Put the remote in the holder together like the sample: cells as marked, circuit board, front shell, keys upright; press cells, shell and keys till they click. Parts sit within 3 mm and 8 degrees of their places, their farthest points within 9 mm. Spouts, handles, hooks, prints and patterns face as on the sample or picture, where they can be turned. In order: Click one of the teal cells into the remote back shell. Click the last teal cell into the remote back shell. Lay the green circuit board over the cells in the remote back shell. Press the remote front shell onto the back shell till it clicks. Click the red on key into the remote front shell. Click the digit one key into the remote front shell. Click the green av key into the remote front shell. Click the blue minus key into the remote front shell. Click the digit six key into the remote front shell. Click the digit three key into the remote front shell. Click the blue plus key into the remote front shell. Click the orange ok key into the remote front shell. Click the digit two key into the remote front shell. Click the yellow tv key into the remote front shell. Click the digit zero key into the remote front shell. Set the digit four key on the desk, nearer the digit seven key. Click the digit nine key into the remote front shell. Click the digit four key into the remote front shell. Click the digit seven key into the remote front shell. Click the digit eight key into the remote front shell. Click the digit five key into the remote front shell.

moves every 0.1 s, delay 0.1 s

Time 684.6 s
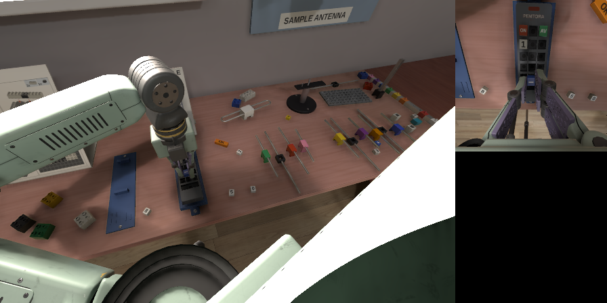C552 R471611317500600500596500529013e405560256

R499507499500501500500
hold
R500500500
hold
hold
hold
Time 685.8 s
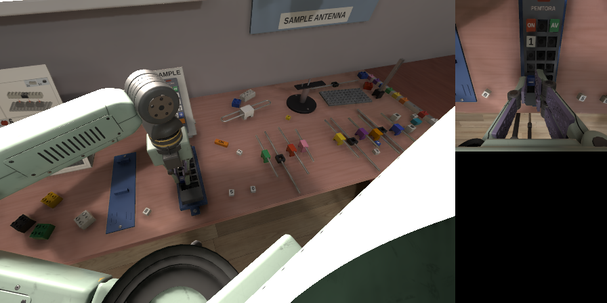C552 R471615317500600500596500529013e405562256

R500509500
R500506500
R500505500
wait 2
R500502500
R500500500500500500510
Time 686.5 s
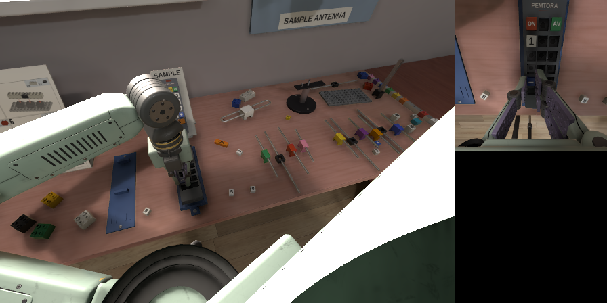C552 R471616317500600500596500529013e405562256

R500500500500500500506
hold
hold
R500499500
R500494500
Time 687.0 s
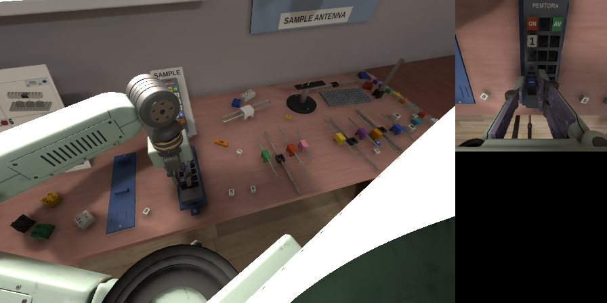C552 R471616317500600500596500529019e405562255

R500488500
R500485500
R500486501
R500491500
hold
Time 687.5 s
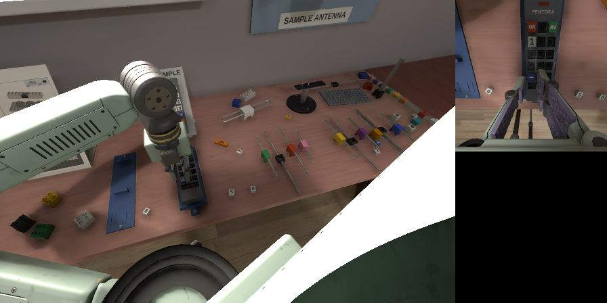C552 R471610317500600500596500529019e405559255

hold
hold
B500499500
B498496500
B496490500
B493485500
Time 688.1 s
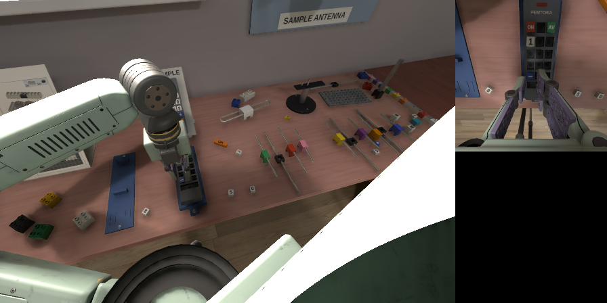C552 R471610317501600500596500529019e406559255

B492480500
B490476500
B488471500
B486468500
B485465501
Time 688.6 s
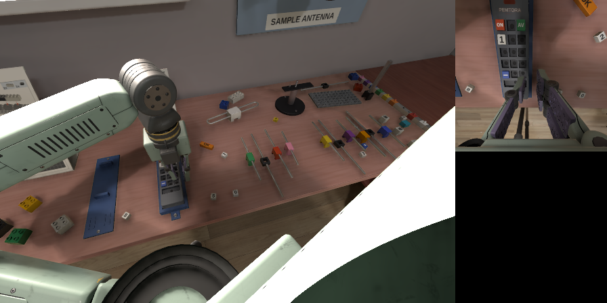C552 R471610317500600500596500529019e403559255

B484461501
B483459500
B482457500
B482457500
B482457500
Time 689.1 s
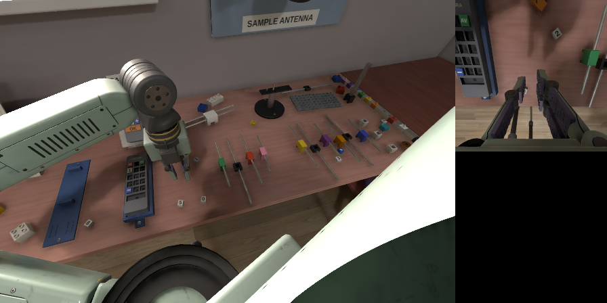C552 R471610317500600500596500529019e403559255

B482456500
B482457500
B482458501
B483460501
B485462500
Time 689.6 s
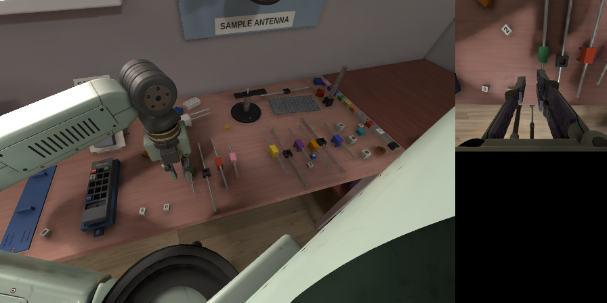C552 R471610317500600500596500529019e405559255

B486465500
B487469500
B489474500
B491478500
B493483500
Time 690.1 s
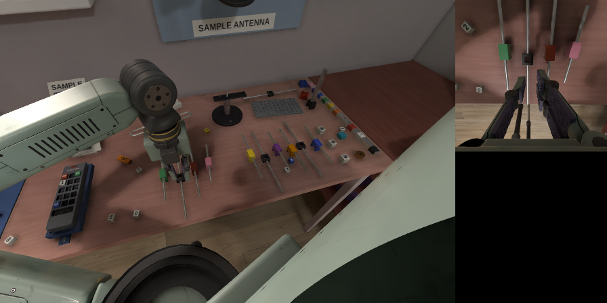C552 R471610317500600500596500529019e405559255

B494487500
R500500500 B497492500
hold
hold
hold
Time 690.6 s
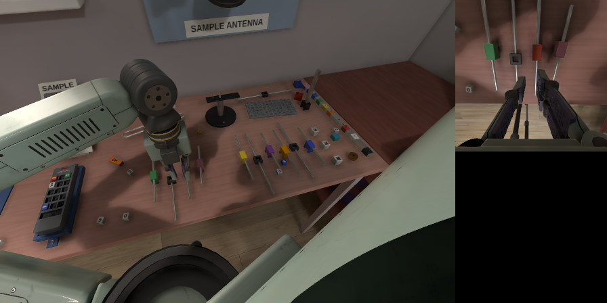C552 R471610317500600500596500529019e405559255

hold
hold
R506500503500500500505
R514500506
R527500512500501500500
R539500517
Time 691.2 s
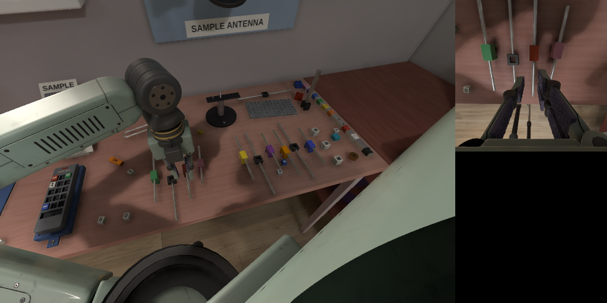C552 R475610319500600500596500529024e407557262

R551501522500501500500
R559501525500501500500
R562500526500502500500e538489566
R563500527e542506569
R562501527501501499500e545511563
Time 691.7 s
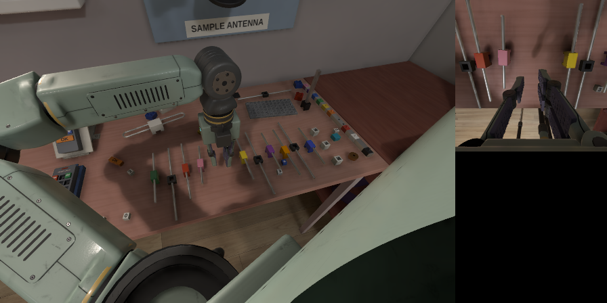C552 R503610331499600499597501526024e425551296

R563501527501502499500e550504554
R563500527e554498546
R561501527
R563501528501502499500
R562501527
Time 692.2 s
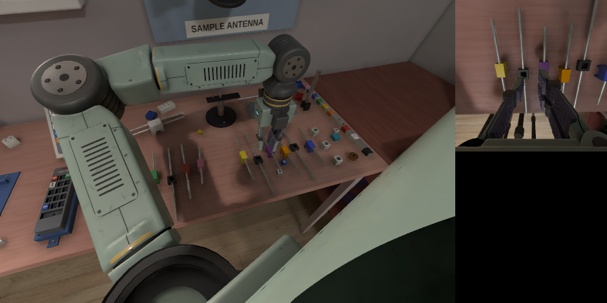C552 R540611347500600499597500523024e454551321

R561500527
R562500528501501500500
R562501528501502500500
R562501528501502499500
R563501528501502499500
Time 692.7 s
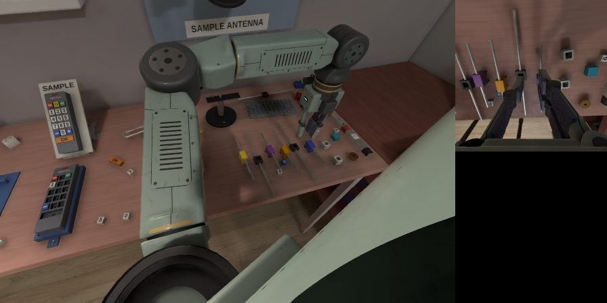C552 R569611360499600499598501521024e488554331

R561501527
R553502524501501500500
R544504521501501499500
R527508514
R512511508
